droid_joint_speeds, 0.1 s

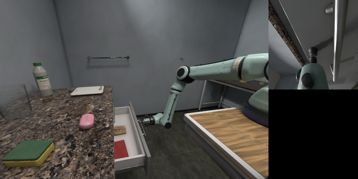R joints -11 99 21 89 -80 -71 79, 690 355 82, 0 100 0, -1 0 -100, 40. Camera 43 502 587, 92 -18 -34, -20 -98 -1

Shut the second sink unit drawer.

[-0.35, 0.13, 0.27, -0.47, 0.19, 0.27, 0.16, 0.00]
